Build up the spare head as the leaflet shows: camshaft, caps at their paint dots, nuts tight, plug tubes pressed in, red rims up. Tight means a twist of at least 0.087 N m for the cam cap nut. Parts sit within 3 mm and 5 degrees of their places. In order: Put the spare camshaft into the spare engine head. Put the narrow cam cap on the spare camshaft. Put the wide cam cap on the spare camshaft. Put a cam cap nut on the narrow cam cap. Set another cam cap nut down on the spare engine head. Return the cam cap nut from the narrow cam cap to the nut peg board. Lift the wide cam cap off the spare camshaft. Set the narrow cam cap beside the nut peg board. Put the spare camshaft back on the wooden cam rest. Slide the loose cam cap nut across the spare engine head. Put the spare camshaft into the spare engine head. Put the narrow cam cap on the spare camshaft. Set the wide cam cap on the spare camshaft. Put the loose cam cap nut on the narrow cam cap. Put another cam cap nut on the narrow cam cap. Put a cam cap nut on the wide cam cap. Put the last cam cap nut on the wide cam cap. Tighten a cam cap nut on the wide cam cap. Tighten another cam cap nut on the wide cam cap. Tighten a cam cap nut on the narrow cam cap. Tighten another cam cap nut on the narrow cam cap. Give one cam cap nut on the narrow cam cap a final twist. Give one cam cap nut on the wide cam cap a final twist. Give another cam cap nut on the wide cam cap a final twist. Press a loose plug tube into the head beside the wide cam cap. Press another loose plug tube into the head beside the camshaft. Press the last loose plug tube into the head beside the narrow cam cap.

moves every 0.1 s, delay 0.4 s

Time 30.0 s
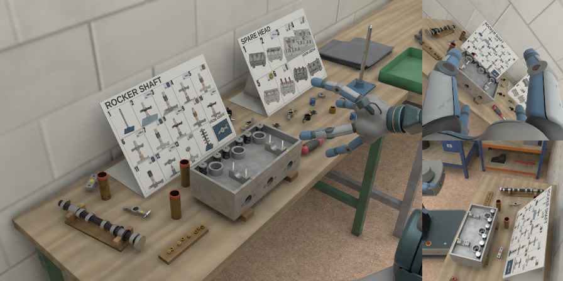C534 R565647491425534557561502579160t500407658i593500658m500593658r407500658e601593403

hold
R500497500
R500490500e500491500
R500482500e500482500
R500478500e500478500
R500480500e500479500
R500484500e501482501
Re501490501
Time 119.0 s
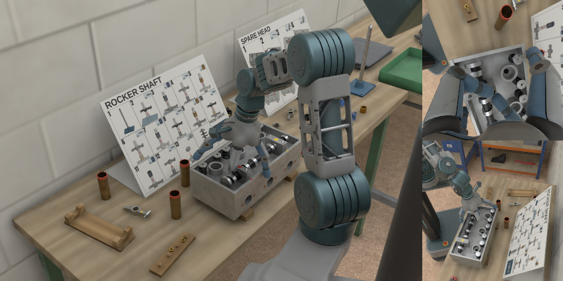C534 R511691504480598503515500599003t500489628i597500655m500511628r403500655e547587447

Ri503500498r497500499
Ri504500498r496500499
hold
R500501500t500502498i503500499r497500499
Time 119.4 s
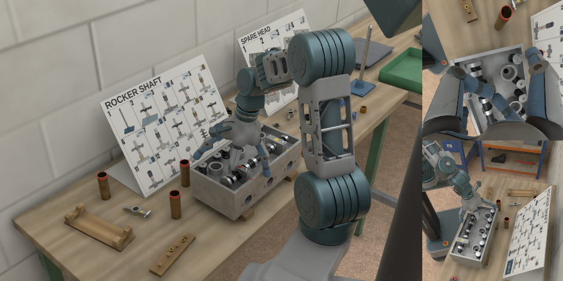C534 R511691504480598503515500599003t500489628i598500656m500511628r403500655e547587447

R500502500i504500498m500496496r496500498
R500503500i505500497r495500497
R499504500i506500497m500497497r494500496
R500500500i505500497r495500496
Ri504500497r496500497
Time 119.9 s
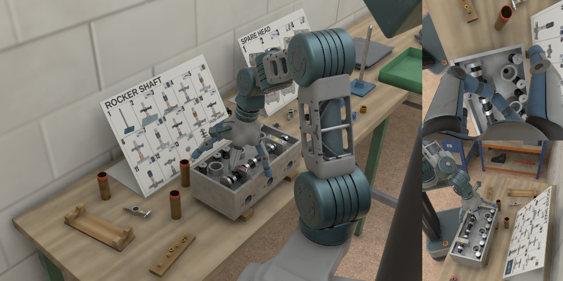C534 R511691504480598503515500599003t500489628i602500654m500511628r398500654e547587447

hold
hold
hold
hold
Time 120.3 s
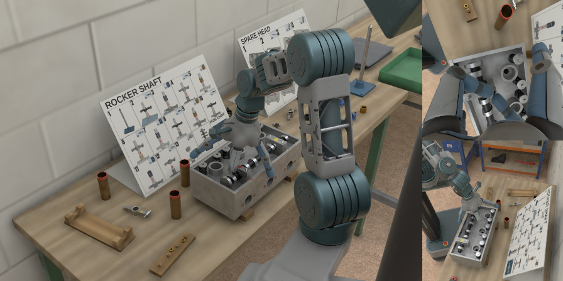C534 R511692504480598503515500599003t500489628i608500650m500511627r392500650e547587447

hold
Rt500501499m500499499
Rt500499500m500501500
Rt500497500m500503500
Rt500495500m500505500
Rt500495500i506500496m500505500r494500496
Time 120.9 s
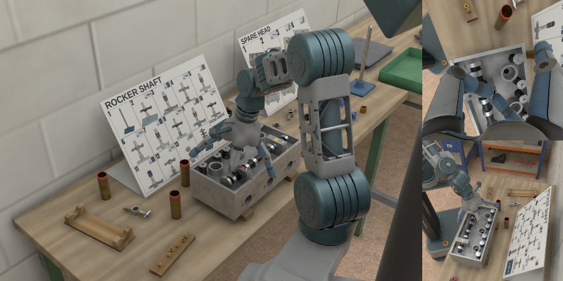C534 R511692504480598503515500599003t500489628i610500649m500511627r390500649e547587447

Ri509500494r491500493
Ri511500492r490500493
Rt500499499i508500493r492500494
R499500499500503500500i506500495r494500496
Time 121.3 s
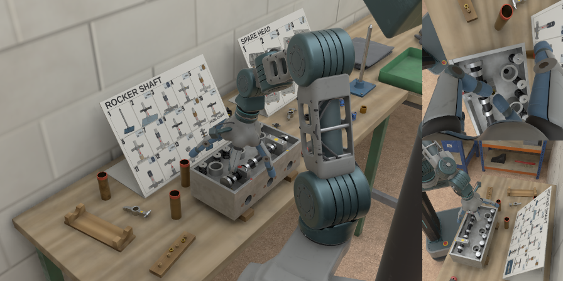C534 R511691504480598503515500599012t500485628i611500648m500515627r389500648e547587447

R499500499499507499500r496500497
R500500500498511497500
R500501500498515496500
R500501500498516496500
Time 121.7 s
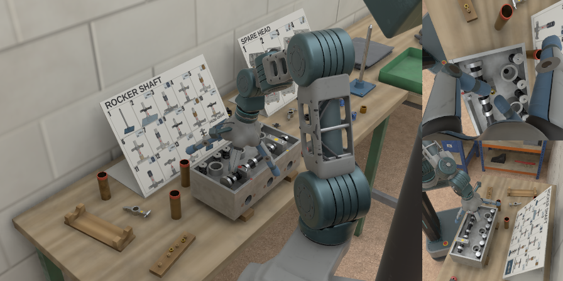C534 R510692503480598504518500598015t500483627i623500639m500517627r378500640e547587447

R500501500499516497500
R500501500499516497500
R500501500499515496500
R500501500499513497500
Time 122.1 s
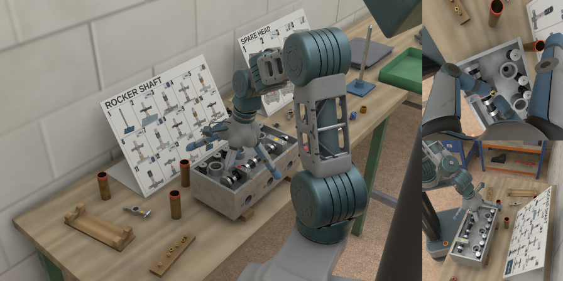C534 R511692503485599504536501593015t500483627i624500638m500517627r376500638e544586447

R500500500499509498500
R501500500500505498500
R500500500500502499500
hold
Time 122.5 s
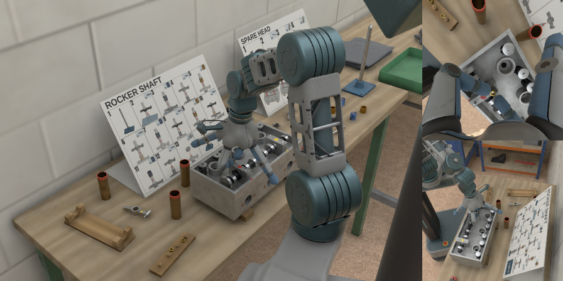C534 R511692504491599505556500583015t500483627i624500638m500517627r376500638e542586447

hold
Rt500505500m500495500
hold
Rt500505500m500495500
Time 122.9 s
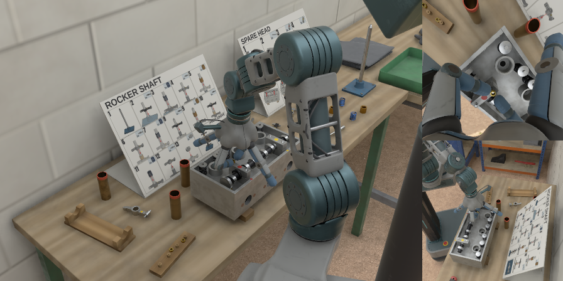C534 R511692504493600505560500580015t500483627i624500638m500517627r376500638e541586447

Rt500505500m500495500
Rt500505500m500495500
Rt500500499m500499499
Rt500500498i499500501m500498497r501500501
Ri496500504r504500504
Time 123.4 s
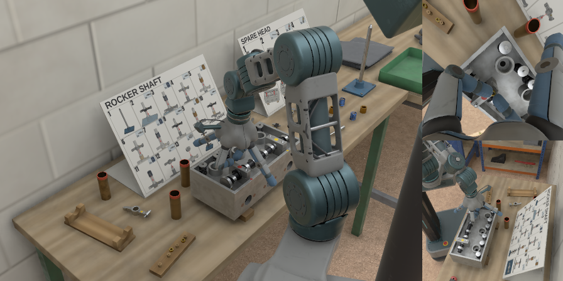C534 R511692504493600505560500580005t500488627i624500638m500512628r376500638e541586447

Rt500502499i494500505m500497498r506500505
Ri494500505r506500505
Ri494500505r506500505
Ri493500505m500496497r507500505
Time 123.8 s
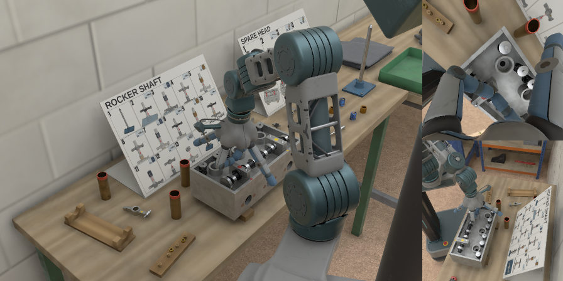C534 R511692504493600505560500580002t500489626i623500639m500510627r377500639e541586447

Rt500502498i493500505r507500505
Ri493500505r507500505
Ri493500505r507500505
R500500500i493500504r507500504
